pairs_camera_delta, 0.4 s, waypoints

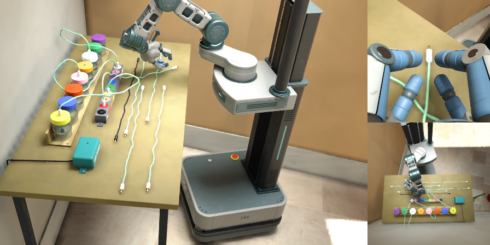R -90 -307 1988, 58 20 79, 7 95 -29, 30, tips 0 -25 157, 24 0 157, 0 25 158, -25 0 158. Base. Camera 1049, 6 -79 -61

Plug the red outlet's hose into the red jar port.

position x=+37 y=+14 z=+51 rotation rx=-0.3 ry=+0.1 rz=-0.1 index index_x=+0 index_y=+0 index_z=+0 middle middle_x=+0 middle_y=+0 middle_z=+0 ring ring_x=+0 ring_y=+0 ring_z=+0 | base forward=+0 left=+0 turn_left=+0.0
